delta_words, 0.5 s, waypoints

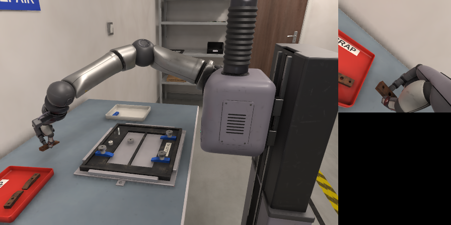R -383 375 619, 1 100 0, -89 1 45, 5, tips 12 26 104, 13 50 105, 6 38 52, -9 35 47. Base. Camera 458, 0 40 92, 100 0 0

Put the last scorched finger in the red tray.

R left 69 down 37 near 74 ccw 28 close 5t501509497i502492498m500500500r500500500
